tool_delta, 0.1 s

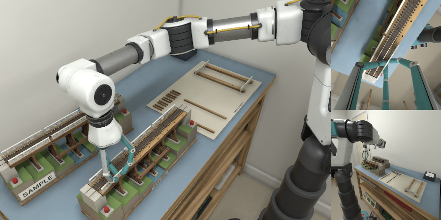R -135 654 477, 8 100 -3, 80 -8 -59, 10, tips 0 -4 199, 13 8 200, -14 7 200. Base. Camera 817, 0 66 75, 100 0 0

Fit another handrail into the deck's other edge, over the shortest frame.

R501500500500500500507t500497499i503502499m497502499 B500500500
